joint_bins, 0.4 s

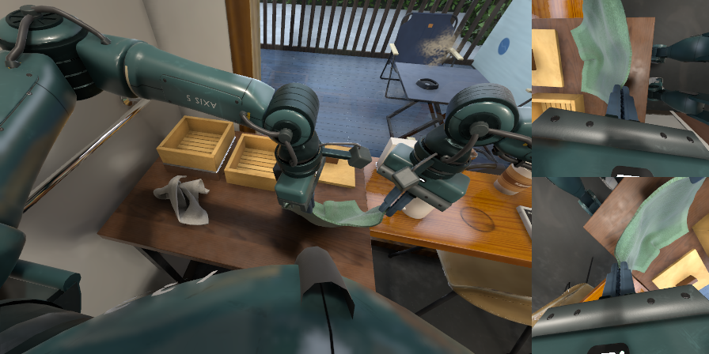R joints 82 53 -81 120 -89 90 -80, 382 -174 179, -2 10 -99, 53 84 8, 4. L joints 100 22 -100 116 -89 67 -10, 356 -18 181, 6 -23 -97, -97 23 -11, 3. Torso joints 409. Base. Head 11 49. Camera 106 15 535, 65 13 -75, 20 -98 0

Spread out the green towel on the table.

151 142 139 147 166 137 232 13 145 129 149 132 161 146 147 0 126 128 128 128 128 128
